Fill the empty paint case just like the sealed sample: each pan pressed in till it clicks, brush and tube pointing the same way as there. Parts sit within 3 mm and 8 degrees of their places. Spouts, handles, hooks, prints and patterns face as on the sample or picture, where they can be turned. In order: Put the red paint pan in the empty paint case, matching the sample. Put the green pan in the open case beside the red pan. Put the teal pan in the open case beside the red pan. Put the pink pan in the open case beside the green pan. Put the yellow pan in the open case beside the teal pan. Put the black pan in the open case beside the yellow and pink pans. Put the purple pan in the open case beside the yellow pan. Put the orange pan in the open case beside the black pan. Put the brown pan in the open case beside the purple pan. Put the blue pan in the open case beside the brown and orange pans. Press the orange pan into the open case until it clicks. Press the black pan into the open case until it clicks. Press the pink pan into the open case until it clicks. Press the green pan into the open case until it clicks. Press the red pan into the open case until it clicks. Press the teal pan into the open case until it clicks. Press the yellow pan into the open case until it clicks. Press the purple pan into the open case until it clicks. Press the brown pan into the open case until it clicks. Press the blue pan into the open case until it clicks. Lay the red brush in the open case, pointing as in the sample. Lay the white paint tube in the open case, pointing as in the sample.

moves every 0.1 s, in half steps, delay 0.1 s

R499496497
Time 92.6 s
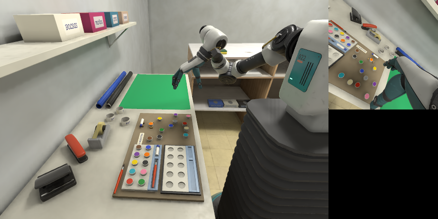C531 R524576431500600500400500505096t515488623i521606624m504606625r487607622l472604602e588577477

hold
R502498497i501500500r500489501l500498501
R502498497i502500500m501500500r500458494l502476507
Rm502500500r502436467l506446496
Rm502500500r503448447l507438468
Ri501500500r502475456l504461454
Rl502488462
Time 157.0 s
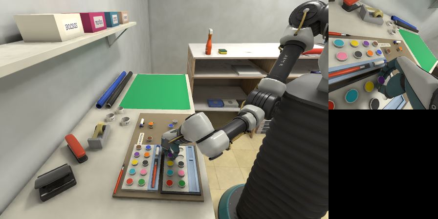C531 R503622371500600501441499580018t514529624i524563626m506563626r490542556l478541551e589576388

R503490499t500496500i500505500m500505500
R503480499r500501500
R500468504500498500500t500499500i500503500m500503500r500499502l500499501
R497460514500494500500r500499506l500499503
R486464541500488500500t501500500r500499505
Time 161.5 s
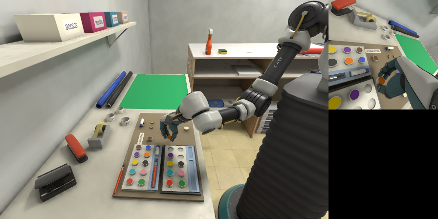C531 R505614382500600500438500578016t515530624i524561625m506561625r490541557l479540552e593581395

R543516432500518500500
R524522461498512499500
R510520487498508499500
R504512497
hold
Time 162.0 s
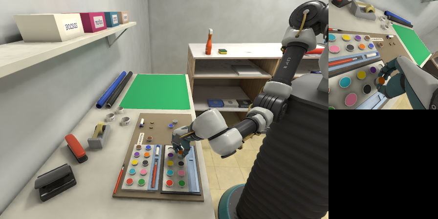C531 R512618370500600500447500585016t515530624i524561625m506561625r490542556l478541551e596579387

R503496499
hold
hold
hold
R503504499
R503510499
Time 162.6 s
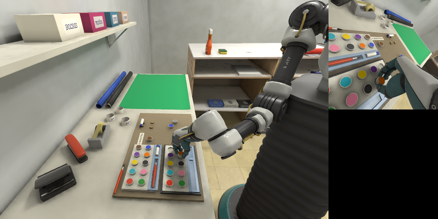C531 R512619370500600500448500585016t515530624i524561625m506561625r490542556l478541551e596579387

R503512499
R503508499m501494498r500501500l500501500
hold
hold
hold
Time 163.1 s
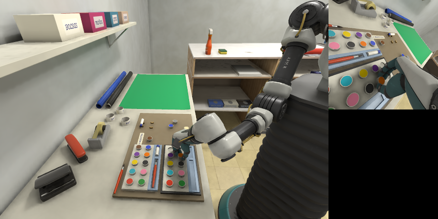C531 R512621370500600500448500585017t515530624i524561625m507562625r490543556l478542551e596579388

R503498499t501511497i498494498m499495498
Rt500504499i499498499m500498499
Rt500499500i500501500m500501500
R503494499t500497500i501503500m500503500
R503484499t500495500i500505500m500505500
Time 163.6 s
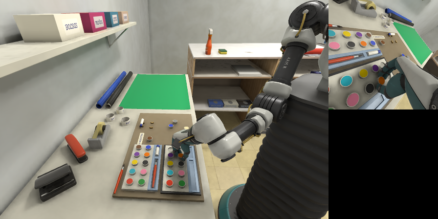C531 R513622370500600500448500585020t515528624i524563626m507564626r490543556l478542551e596579388

R500474500t500499500i500503500m500503500r500499502l500499501
R491462509t500496500i500506500m500506500r500498503l501498502
R476460523t500498500i500505500m500504500r500497504l500499502
R443468548r500499506l501499505
R415482574i499501500
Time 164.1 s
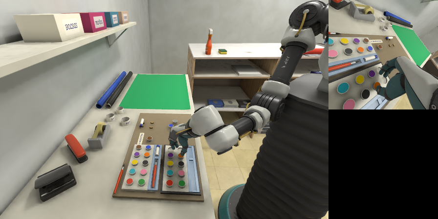C531 R509615373500600500448500585031t515524624i524570625m507570625r490540560l478540553e594579388

R396492591r500500504l501499503
R394494590l500500502
R408498579r500500502l500500502
R424504565r500500502
R454514541
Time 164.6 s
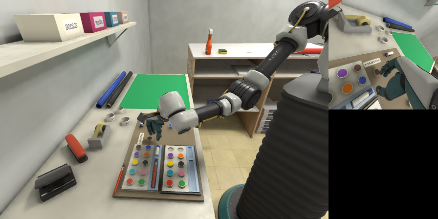C531 R485615393501600500448501585032t514524624i524570625m507571626r490540565l478540558e575571399

R479520520
R494514506l501499501
R501504503
hold
hold
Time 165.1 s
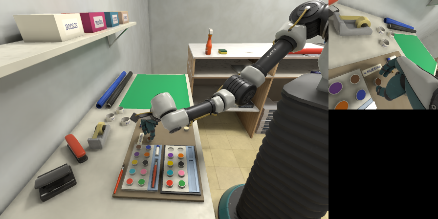C531 R480618397500600500448500585032t514524624i524570625m507571626r490540566l479539560e570567401

R503508499
R504520497502500501500
R505524498
R504516500t501504500i500495500m500494500
R504506500
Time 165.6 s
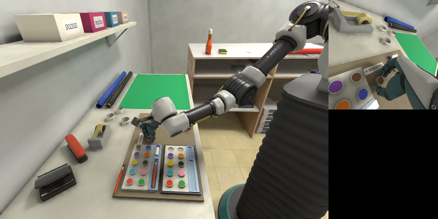C531 R480622397500600501448500585032t514524624i524570625m507570626r490540566l479539560e570567400

R503500499t500504500i500495500m500494500
R503498499t500503501i500494500m500494500
Rt500503500i500495500m500494500
Rt500504500i500494500m500494500
Rt500504499i500498499m500498499
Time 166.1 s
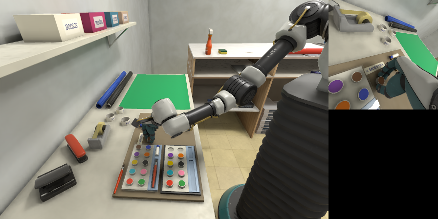C531 R480623397500600500448500585019t515528625i524562626m507562626r490540566l479539560e570567400

Rt501510497i499497498m499497497r500500498l500501498
R504486497t501516495i499495497m499495496r500500497l500500497
R505468498i499494498m499494497l501500497
R521454487i499492498m500493497r500500497l501500497
R547450469r500500497
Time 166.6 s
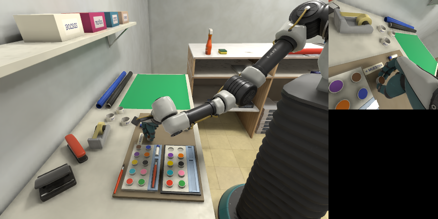C531 R480620397500600500448500585017t515530624i524562625m506562625r490540564l479539557e571567400

R572460449l500500498
R587476439r500500497l500500498
R586496441
R575510448r500501497l500501498
R555518464
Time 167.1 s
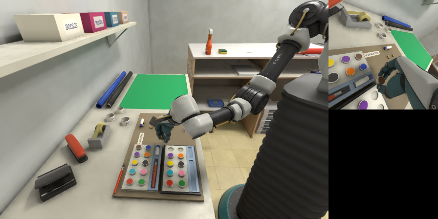C531 R498614385500600500448499585017t515530624i524562625m506562625r490540560l479539554e583576397

R531522481
R511518492m500493498r500501498l500501499
hold
hold
R503496499
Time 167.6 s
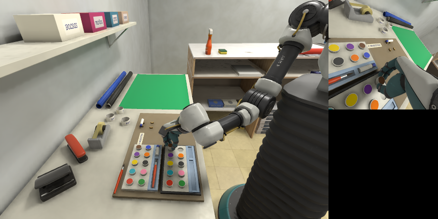C531 R503619381500600500448500585017t515530624i524562625m507562625r490541557l478541552e589579394

Rr499501499l500501499
R504498500
R504504500
R504510500
R503512499
R503508499
hold
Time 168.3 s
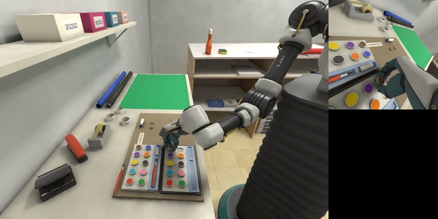C531 R503621381500600501448500585017t515530624i524562625m507562626r489542556l478542551e589579394

hold
hold
R503498499t501507499i499496499m500496499
Rt501500500i500499500m500499500
Rt500498500i500502500m500502500
R503496499t500496500i500504500m500505500
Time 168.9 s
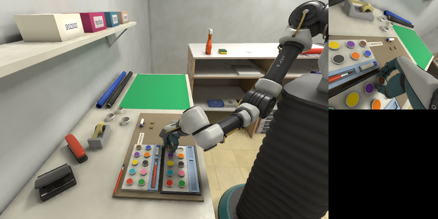C531 R503622381500600501448500585018t515529624i524562626m507562626r489542556l478542551e589579394

R503486499t500496500i500505500m500505500
R502474501t499500500i500500499m500501500
R503462511t500498500i500505500m500505500r500498502l500499501
R504458530t500498500r500498506l501498505
R505468572l500499503
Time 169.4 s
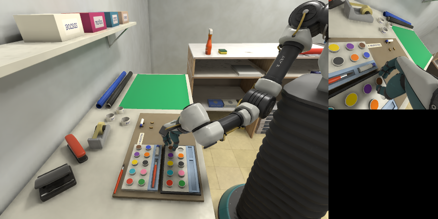C531 R503618381500600500448500585025t515526624i524566625m507566626r490542556l478542551e589579395

R505480609l501498505
R508492633500500500500r501500502l500500503
R508494633r501500502
R508502617r500500502l500500502
R506506595r500500502
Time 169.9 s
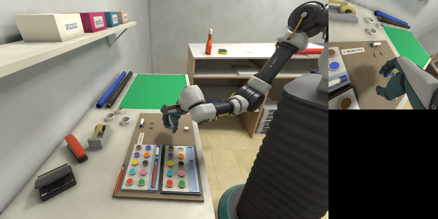C531 R504614410500600500448500585032t515524624i524570626m507571626r490540563l478540557e590584423

R505516560r500500502
R504520530r500500502l501500501
R502516508
hold
R501498498l500499501
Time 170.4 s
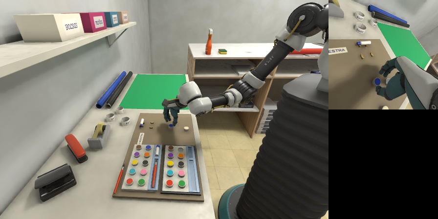C531 R505618421500600500448500585032t515524624i524570626m507571626r490540566l479540559e591584431

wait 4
R501496498
hold
hold
hold
R501510498
R502522497
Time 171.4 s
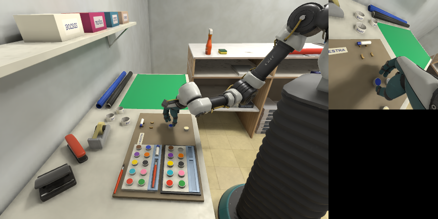C531 R505618421500600500448500585032t515524624i524570626m507571626r490540566l478539560e591584431

R504524497
R503516499t500505500i499494500m499494500
R503508499
Ri500494500m500494500
Rt500504500i500494500m500494500
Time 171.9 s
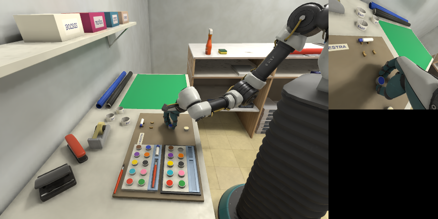C531 R505623421500600500448500585025t515527624i524566626m506566626r490540566l478539560e592585430

Rt500504500i500494500m500494500
Rt500499500i500496500m500494500
Rt500504499i500498499m500498499
Rt501510497i499496498m500497497r500501498l501501498
R501488498t501513496r500500497
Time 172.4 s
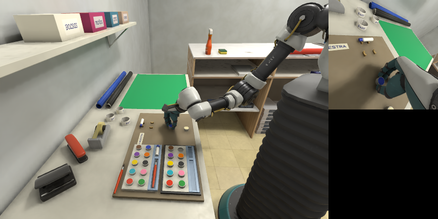C531 R505623421500600500448500585019t515527625i524561626m506561626r490540566l478539560e592585430

R502468497t501511497m500496498l501500497
R505452475i499494499m500495499r500500497l501500497
R514450442i499493498m500494498r500500497
R521462409t501510498r500500497l500500498
R524478392r500500497l500500498
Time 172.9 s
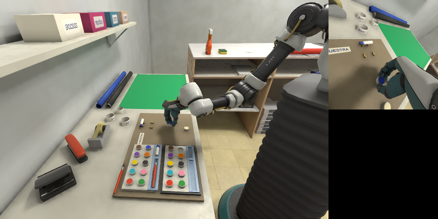C531 R506615413500600500448500585017t515530624i524562626m507562626r490540561l479539556e592585422

R523492386
R524498387t501512497r500501497l500501498
R522502395l500501498
R521508409
R516516435r499501499l500501498
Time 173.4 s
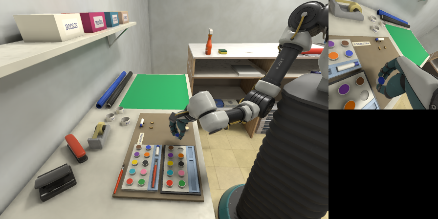C531 R512614387500600501448500585017t515529624i524561625m507561625r490541558l479540553e596583398

R511522465t501513497
R504520489r499501499l500501499
Rm499494498r500501499
Ri499493498
R503496499r500501499
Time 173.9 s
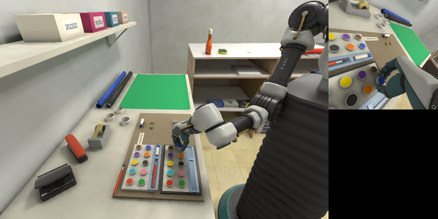C531 R513619380500600500448500585017t515530624i524562625m506561625r490542556l478542551e597583395

hold
Rt502514496
R503502499
R503510499
R504512500m500493497
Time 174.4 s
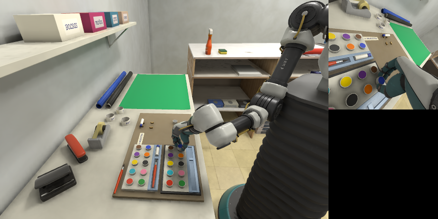C531 R513619380500600500448500585017t515530624i524562626m506561626r490543556l478542551e597583395

R503508499
R503502499
hold
hold
R503498499t500507498i499496499m500497499
Rt499500500i500499500m500499500
